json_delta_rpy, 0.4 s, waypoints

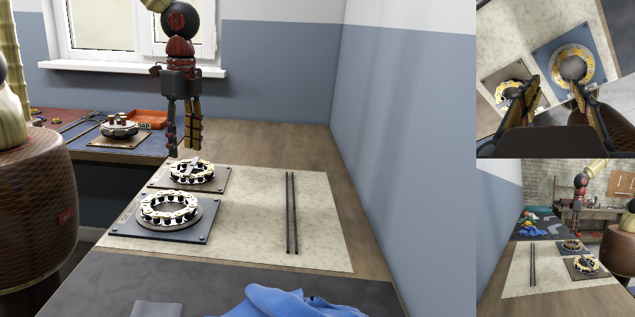R 509 44 972, 0 0 -100, -39 -92 0, 60. Base. Camera 749 -735 1261, -13 92 -37, 99 15 4

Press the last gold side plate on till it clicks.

{"done": true}
